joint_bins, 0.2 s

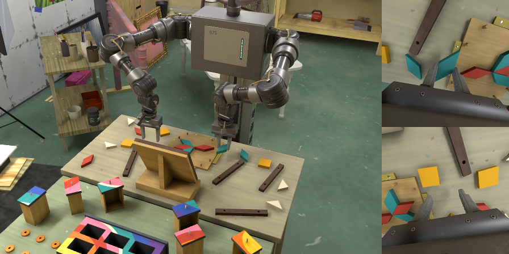R joints 88 33 -119 111 -62 -12 -20, 445 -242 888, 0 0 -100, 10 -100 0, 63. L joints 83 10 -114 118 -70 -17 18, 366 96 887, 0 0 -100, 4 -100 0, 36. Torso joints 824. Base. Camera 1756 539 1948, -77 -33 -55, -40 91 1

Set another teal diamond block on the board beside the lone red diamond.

132 151 122 122 133 134 94 146 130 94 125 116 131 134 149 74 128 128 128 128
